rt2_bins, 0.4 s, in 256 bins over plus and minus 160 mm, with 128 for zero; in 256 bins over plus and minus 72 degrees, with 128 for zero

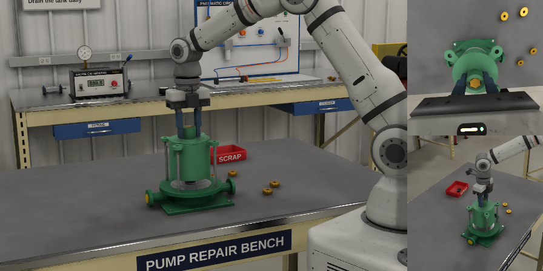R 630 122 196, 0 -1 -100, -33 -94 0, 38. Camera -557 1069 544, 74 -63 -23, -65 -76 -2

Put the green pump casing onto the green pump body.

0 128 128 113 128 128 128 195
